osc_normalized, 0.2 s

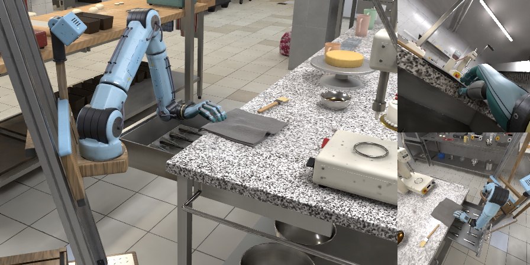R 703 80 155, 59 -66 -47, 32 -34 88, 17, tips 15 42 126, 21 74 126, 4 73 126, -13 71 122, -28 60 110. Camera 170 -1552 889, 24 88 -42, 97 -26 2

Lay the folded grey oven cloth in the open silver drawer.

[0.000, 0.000, 0.000, 0.000, 0.000, 0.000, 1.00, 0.007, 0.055, -0.018, -0.006, -0.047, -0.008, 0.006, -0.033, -0.008, 0.006, -0.010, -0.004, -0.002, 0.026, 0.002]
